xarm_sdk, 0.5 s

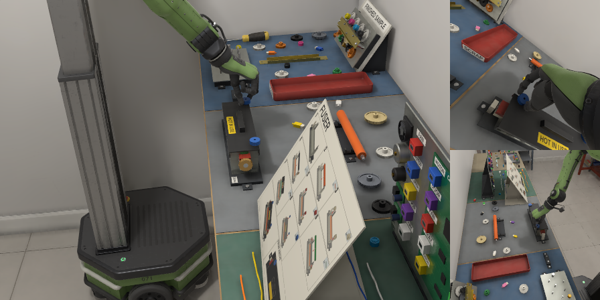R 365 -385 100, -1 2 -100, 100 -6 -1, 1, tips 1 37 124, 29 62 125, 7 44 70, -10 41 62. Base. Camera 158 -1817 843, 8 84 -53, 99 -14 -6
arm.set_servo_cartesian([365.4, -385.4, 99.9, -179.4, -0.9, 86.6])
arm.set_gripper_position(10)
arm.move_thumb(0.9, 37.1, 124.2)
arm.move_index(29.2, 62.1, 125.2)
arm.move_middle(6.5, 44.4, 70.1)
arm.move_ring(-10.2, 41.4, 61.8)
base.move(0.0, 0.0, 0.0)

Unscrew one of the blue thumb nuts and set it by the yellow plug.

arm.set_servo_cartesian([365.9, -385.9, 99.5, -179.4, -0.9, 86.7])
arm.set_gripper_position(130)
arm.move_thumb(17.1, 28.2, 124.3)
arm.move_index(13.6, 71.8, 125.2)
arm.move_middle(6.5, 44.4, 70.2)
arm.move_ring(-10.2, 41.4, 61.9)
base.move(0.1, 0.0, 0.0)
